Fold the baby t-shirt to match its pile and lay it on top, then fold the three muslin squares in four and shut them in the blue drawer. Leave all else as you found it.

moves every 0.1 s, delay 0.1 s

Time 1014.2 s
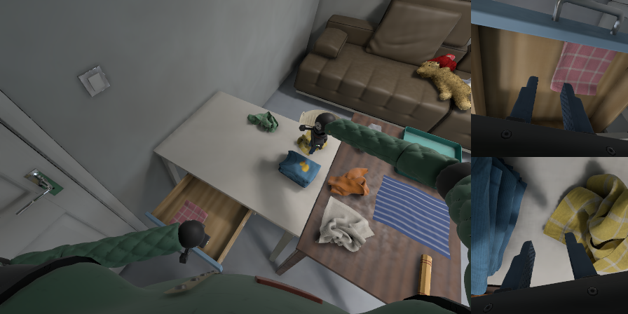C554 R600723421501600508516492598039e643618308 L459724312493596527417479551030e345648259 E506553

R500510499
R500504499501499500500
hold
R500498499500500500500
hold
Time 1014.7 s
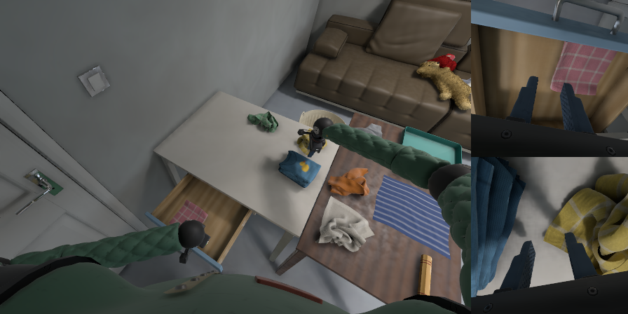C554 R600727421501600509515491599039e642619309 L459724312493596527417479551030e345648259 E506553

hold
R500500499
R500503499
R501506500499501500500
R502508500499502500500
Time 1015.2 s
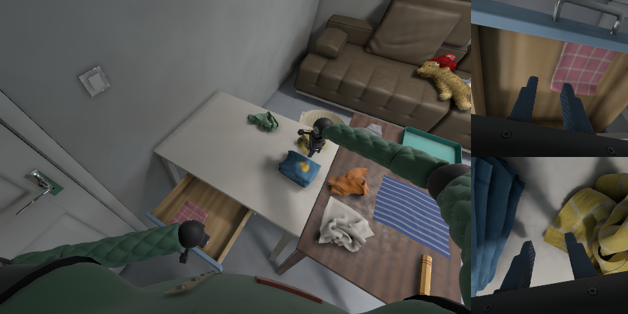C554 R600728421501600508515492598039e641619309 L459724312493596527417479551030e345648259 E506553

R502509501499502500500
R501509501499502500500
R500506501
R500503499
R501501499500500500500
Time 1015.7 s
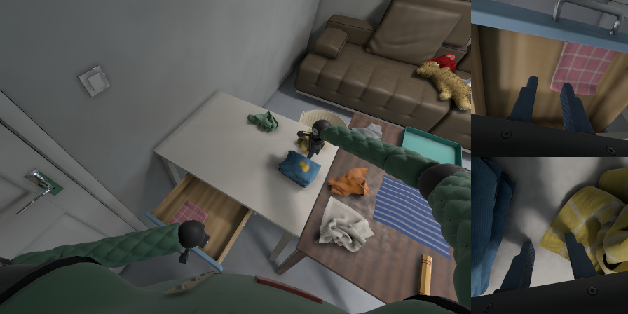C554 R601733422501600506518494598039e637622311 L459724312493596527417479551030e345648259 E506553

hold
hold
R501501499500500500500
R501501499500500500495
R501501500
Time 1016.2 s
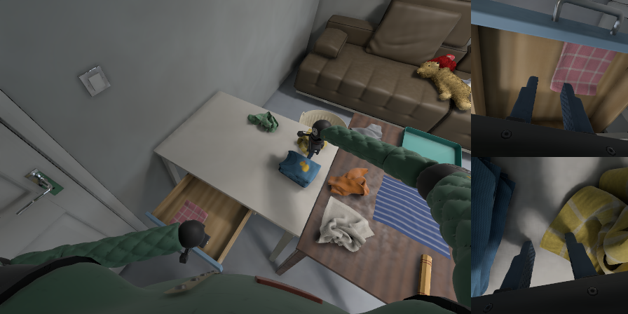C554 R601733422501600505518495598039e637622311 L459724312493596527416479551030e345648259 E506553

R501501501501500500489
R501501503
R501500504501500500490
R501501504501500500490
R501500503501500500494
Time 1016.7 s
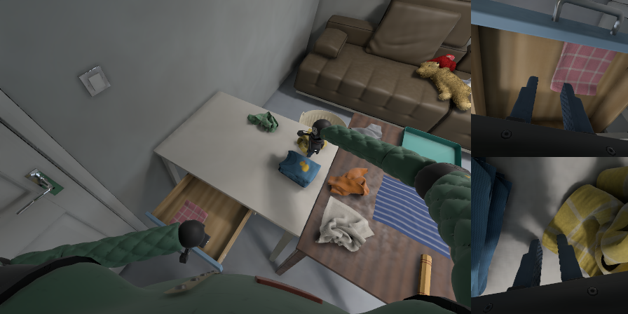C554 R602734423501600505519495598021e636622313 L459724312493596527417479551030e345648260 E506553

R501500503
R501500503501499500494
R500500503 L500499499
R500500502501500500497
R501500502
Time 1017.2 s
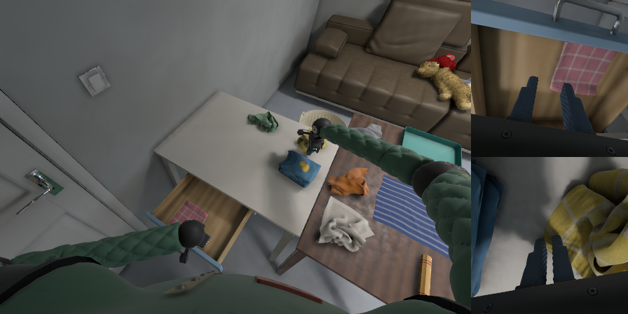C554 R602734425501600505518495598009e635622313 L459724312493596527417479551030e345648259 E506553

R501501501500500500495
R501501502
R501501502
hold
hold
